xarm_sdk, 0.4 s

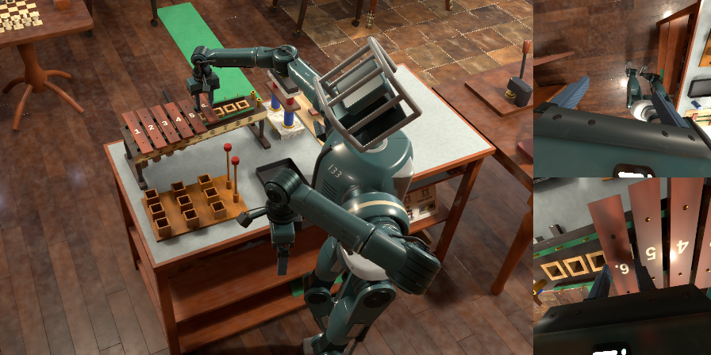R 464 -607 223, 0 1 -100, 93 36 0, 39. L 292 296 509, 0 0 -100, 0 -100 0, 110. Base. Camera 418 1110 1577, -8 -70 -71, -100 9 2
right.set_servo_cartesian([464.0, -606.5, 222.9, 179.9, -0.3, 111.4])
right.set_gripper_position(303)
left.set_servo_cartesian([291.9, 296.4, 508.5, -180.0, 0.0, -0.1])
left.set_gripper_position(850)
base.move(0.0, 0.0, 0.0)

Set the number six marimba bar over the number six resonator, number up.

right.set_servo_cartesian([464.4, -600.7, 215.3, 179.9, -0.3, 111.9])
right.set_gripper_position(0)
left.set_servo_cartesian([291.9, 296.5, 508.5, -180.0, 0.0, -0.1])
